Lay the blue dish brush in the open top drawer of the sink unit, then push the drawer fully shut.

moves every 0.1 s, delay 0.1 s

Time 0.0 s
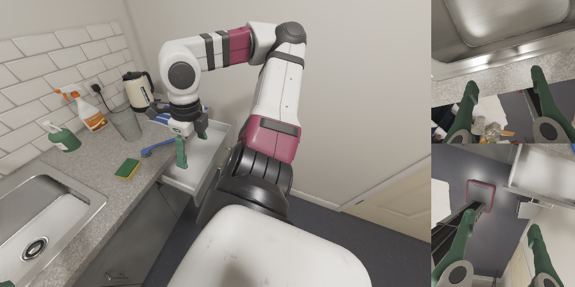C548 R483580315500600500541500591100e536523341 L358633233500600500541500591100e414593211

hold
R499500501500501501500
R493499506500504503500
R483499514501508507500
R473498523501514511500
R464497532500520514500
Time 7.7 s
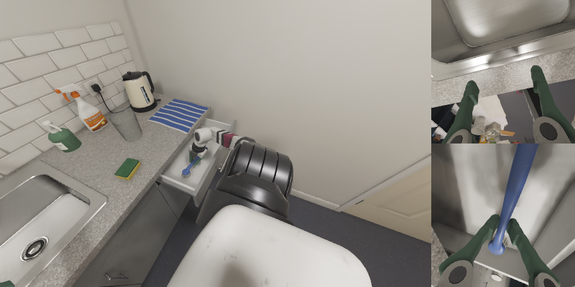C548 R468673370471596498583524449016e526600334 L358633233500600500541500591100e414593211

R500513500
R500511500501500500526
R500506500
hold
hold
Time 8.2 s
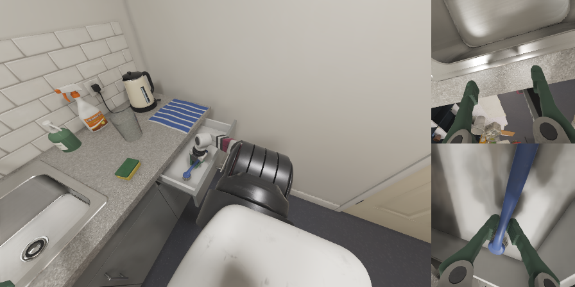C548 R468678370471596499583525449016e523603332 L358633233500600500541500591100e414593211

hold
hold
hold
hold
hold
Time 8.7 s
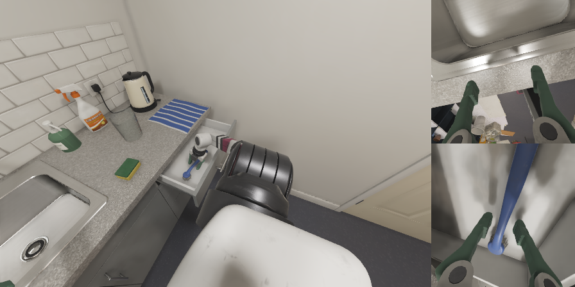C548 R468678370471596499583525449042e523603332 L358633233500600500541500591100e413593211

hold
R502488499500500499500
R504474498
R506462496501499498500
R510453495501499498460
R520453494502500496460
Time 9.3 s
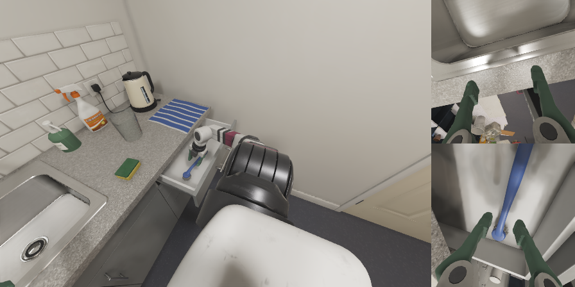C548 R470665369473596501583524450042e529598334 L359633233500600500541500591100e414593211

R530459493503499494460
R542473493503499492500
R551487494504499491500
R555495494505499491462
R556499494504499490500
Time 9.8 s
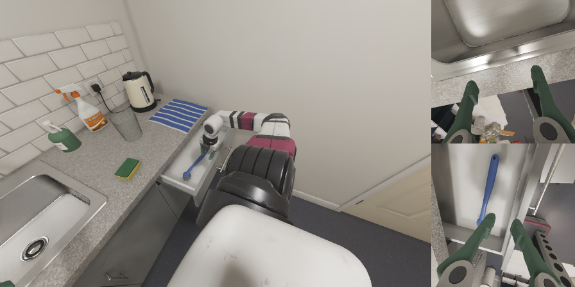C548 R491650366486599508587516453027e548578338 L358633233500600500541500591100e413593211

R556502495504499490500
R554506495505499490500
R547519495505499490500
R537533497505498490500
R523544500505499492500
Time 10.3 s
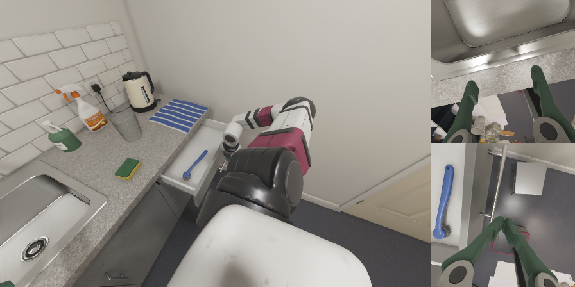C548 R521658362506598518590503456000e560567334 L358633233500600500541500591100e414593211

R509550501504500493500
R498544502503500494500
R491533503502499496500
R486519504
R482507506
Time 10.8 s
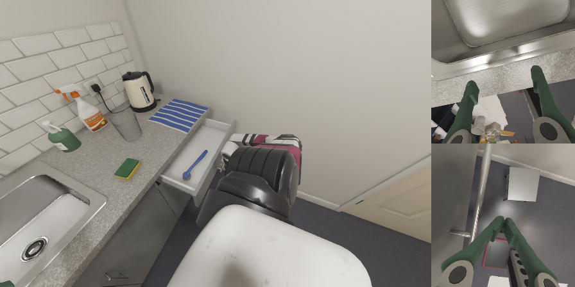C548 R520678363514597522590497457000e555592325 L359633233500600500541500591100e414593211

R477501510503499502500
R472501513505498505500
R461502518508496509500
R452502522510494511500
R447502523511494513500
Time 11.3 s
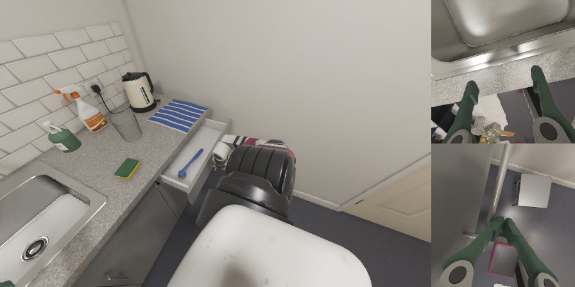C548 R506679371504595532592509461000e548596327 L358632234500600500541500591100e413593212

R447501523511494513500
R449500522511494512500
R451500521511494512500
R452500521511495512500
R453499520511495512500
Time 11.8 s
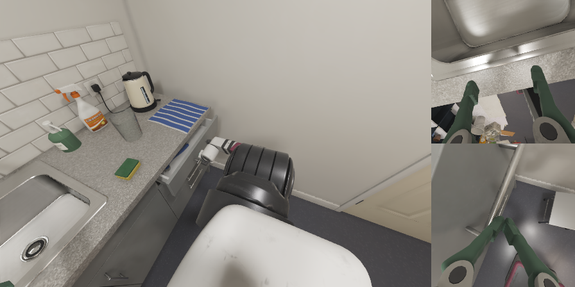C548 R480680383479584549590536476000e536604326 L358633233500600500541500591100e413593211

R458499518510495510500
R465499515508496508500
R476499510505498505500
R484499506
R488499505
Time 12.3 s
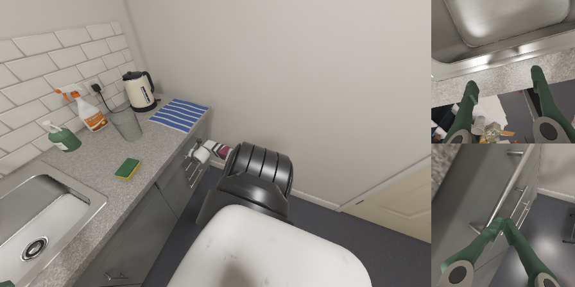C548 R462680391464573559585551488000e523608326 L359633233500600500541500591100e414593211

R489499505
L500500499
R499500500
R501500500 L500500500
R502500500
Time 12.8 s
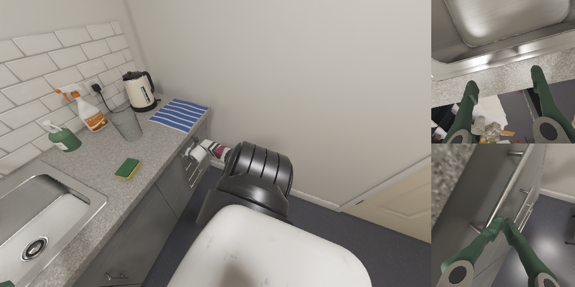C548 R458680392465573559585551488000e517608327 L359633233500600500542500591100e414593211

R500500500
R501500499
R508497496
R517494493500500500540
R522492490500500500540
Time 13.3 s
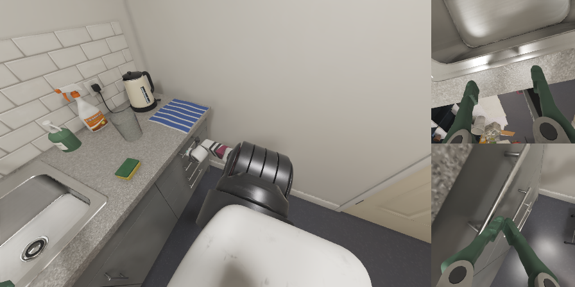C548 R461679391465573559585551488000e520608327 L359633233500600500541500591100e414592211

R524491490500500500540
R525491489500499500540
R525491489500499500540
R524491489500500500540 L500500500
R523492490500500500540
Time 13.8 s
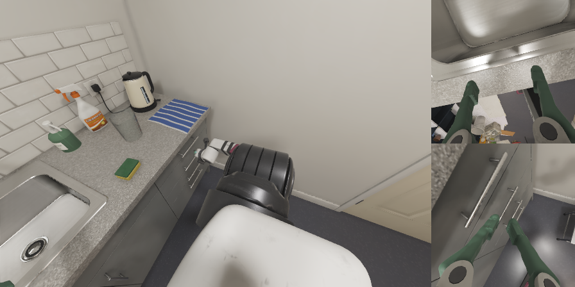C548 R474674385464573559585551489021e537605325 L358633233500600500541500591100e413593211

R521493491500500500540
R516494493500500500540
R509497496500500500540
R503499499500500500540
R500500500500500500539
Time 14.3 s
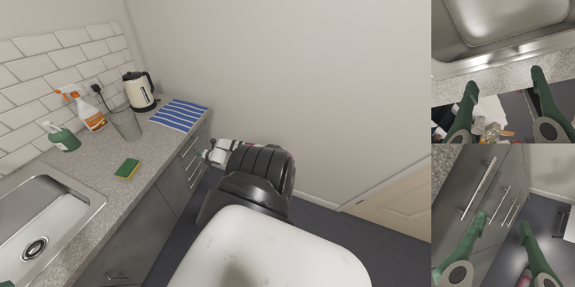C548 R482671381464573559585551489066e547600324 L358633233500600500541500591100e413593211

hold
hold
hold
hold
hold
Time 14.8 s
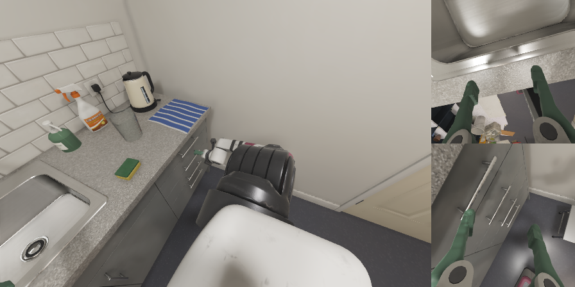C548 R482671381464573559585551489100e547600324 L359633233500600500541500591100e413593211

hold
hold
hold
hold
hold
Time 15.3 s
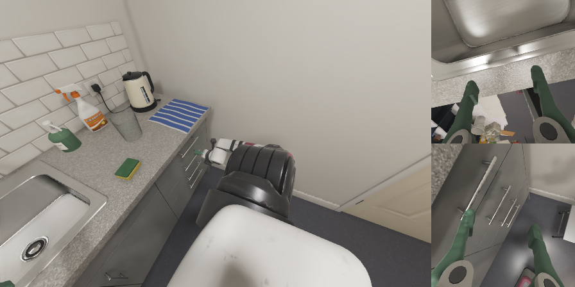C548 R482671381464573559585551489100e547600324 L359633233500600500541500591100e414593211

R500500500
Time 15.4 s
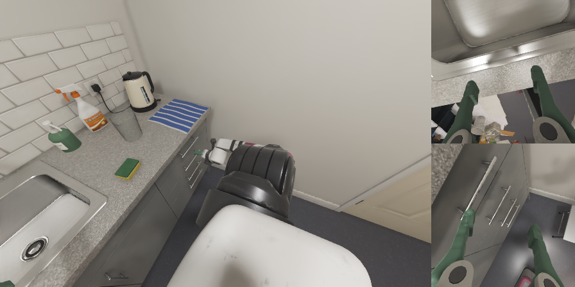C548 R482671381464573559585551489100e547600324 L359633233500600500541500591100e413593211

done
